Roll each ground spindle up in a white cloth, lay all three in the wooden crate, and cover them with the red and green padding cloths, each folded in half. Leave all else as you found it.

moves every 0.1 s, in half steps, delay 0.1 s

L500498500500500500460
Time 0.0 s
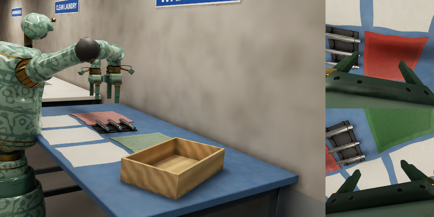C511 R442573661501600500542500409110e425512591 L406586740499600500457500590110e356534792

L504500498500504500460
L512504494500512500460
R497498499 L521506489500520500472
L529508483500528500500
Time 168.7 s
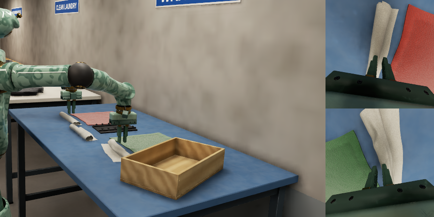C511 R459611619500600500409500459014e425534559 L372612744500600500584500554014e299558743

hold
hold
hold
hold
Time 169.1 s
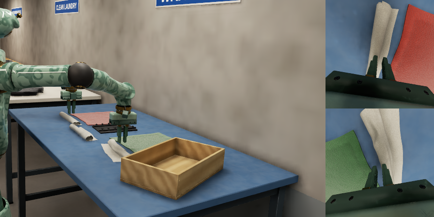C511 R459611619500600500409500459014e425534559 L372612744500600500584500554014e299558743

R496496500500500500540 L493500495500500500526
R493492499500500500540 L485500492
R490488498502500499540 L478498487
R487486497 L474498484
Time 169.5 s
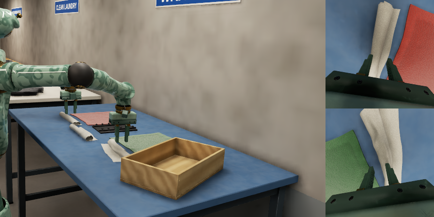C511 R459610619500600500409500459056e425533558 L370612743500600500584500554040e297558744

R487484496 L471498483
R487484496500502500500 L471500483
R489486497 L474502484
R489488497 L479504486
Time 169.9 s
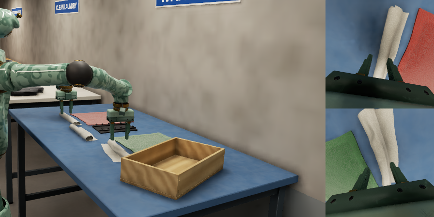C511 R456607618500600501408501460055e424532555 L364612739500600500584500554040e291558745

R492490497 L487506491
R493492499 L490508494
hold
hold
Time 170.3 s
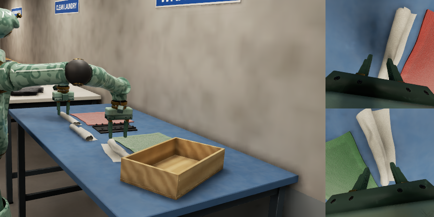C511 R455605618500600501408501460055e424531554 L362614738500600500584500554040e289558745

hold
L497500499
L496500497
L495502496499502503500
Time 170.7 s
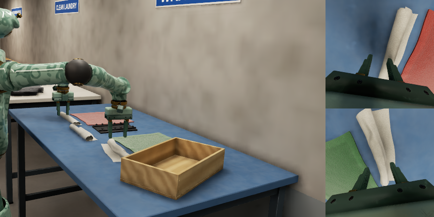C511 R455605618500600501408500460055e424531554 L361614738500600500584500554040e289558745

L495502496
L496502497500500500500
R499498498 L497504499
L497506499
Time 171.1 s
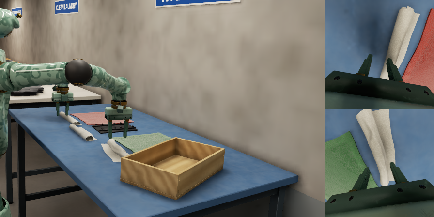C511 R455605618500600500408500460055e424531554 L361615737499600500585501553040e289558745

L497506499
L499506498
L500506500
L500506500
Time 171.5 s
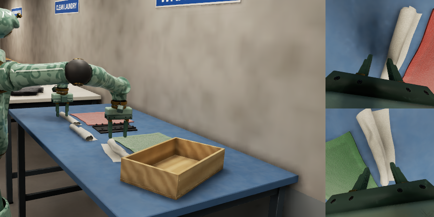C511 R455605618500600500408500460055e424531554 L361616737499600500585501553040e289559745

L499498498
hold
L500500500
hold
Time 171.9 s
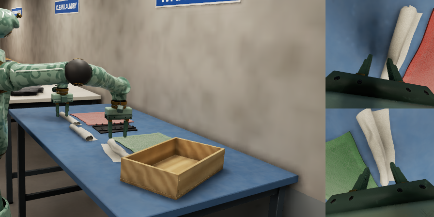C511 R455605618500600500408500460055e424531554 L361616737499600500585501553040e289559745

hold
hold
L498498501
hold
L507498505
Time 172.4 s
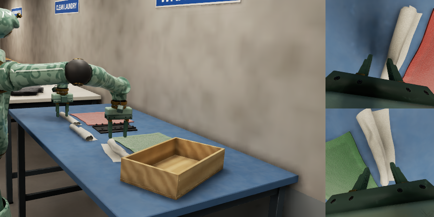C511 R455605618500600501408500460055e424531554 L361616737499600500585501553040e289559745

L513496509
L516498510
L513500509
L513500507
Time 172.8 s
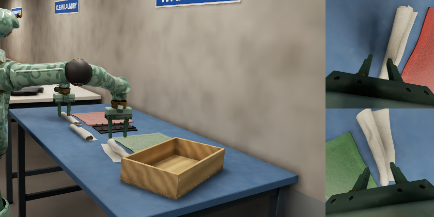C511 R455605618500600501408501460055e424531554 L364616739499600500585501553040e292559744

L513500507
L513500509
L513500509
L513502509
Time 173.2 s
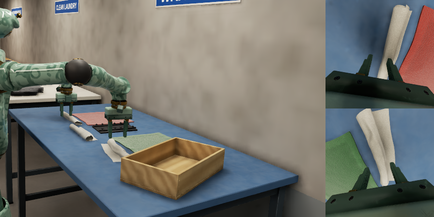C511 R455605618500600501408501460055e424531554 L366616741499600500585501553040e294559744

L513504507
L511504508
L511506508
L513510507
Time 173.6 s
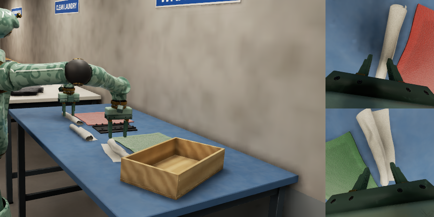C511 R454605618500600501408501460055e424531554 L369616742500600500585500553040e297560743

L512512505
L510516506
L507518505
L504518503
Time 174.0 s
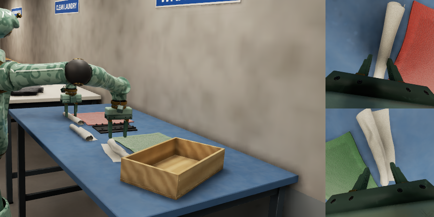C511 R455605618500600500408500460055e424531554 L372618744500600500585500553040e299561743

L501512502
L500508500
hold
hold
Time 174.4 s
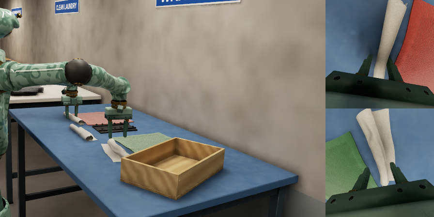C511 R455605618500600501408500460055e424531554 L372620744500600500585500553040e300562742

hold
R497506499
R497516499
R496524500 L497500499
R496530502500498500500
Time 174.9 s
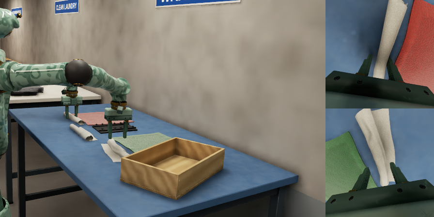C511 R454607618500600500408500460055e424532554 L372620744500600500585500553040e300562742

R494532501
R496534500
R496530500
R496526500
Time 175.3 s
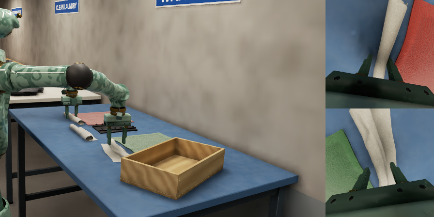C511 R454614618500600500409500459055e425536556 L372620744500600500585500553040e300562742

R496520500500498500500
R497514499
R498506501
R498502501
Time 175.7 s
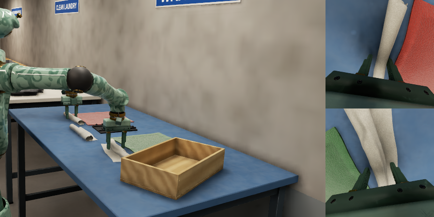C511 R453618618500600500409500459055e425538556 L372620744500600500585500553040e300562742

hold
hold
R502500495 L500500500499498498500
R504500494 L502500499
R505500493 L503500501
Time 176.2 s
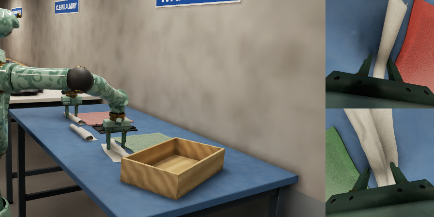C511 R453619618500600500409500459055e425538556 L372620744500600500584500554040e300562742

R505500493 L503500501
hold
hold
L500498500
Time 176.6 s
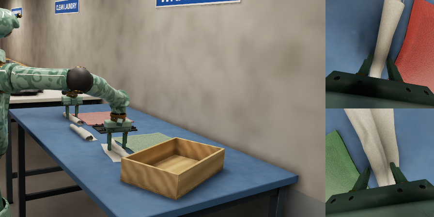C511 R454619617500600500409500459055e425538555 L373620744500600500584500554040e300562742

hold
hold
hold
R499500498500500500460 L500500500500500500460
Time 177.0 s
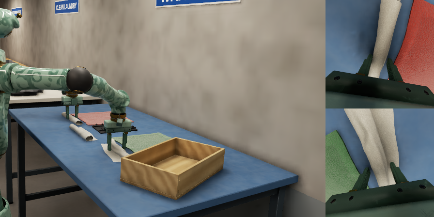C511 R454619617500600500409500459055e425538555 L373620745500600500584500554040e300562742

R499500498500500500460
R500500500500500500460
R498498501500502500490
R498498501500500500490
